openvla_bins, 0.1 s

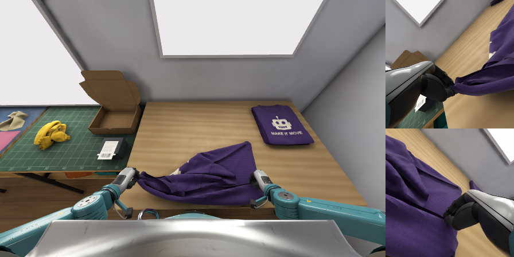R 289 262 620, 1 56 83, 10 -83 55, 0, tips 13 46 122, 22 54 125, 3 54 124. L -251 228 569, 1 47 88, -7 88 -47, 0, tips 11 -43 123, 21 -55 125, 5 -57 125. Base. Head 0 52. Camera 689, 0 -62 -79

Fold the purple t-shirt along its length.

128 127 130 128 128 128 0 128 128 128 128 128 128 128 128 128 128 128 128 128 128 128 0 128 128 128 128 128 128 128 128 128 128 128 128 128 128
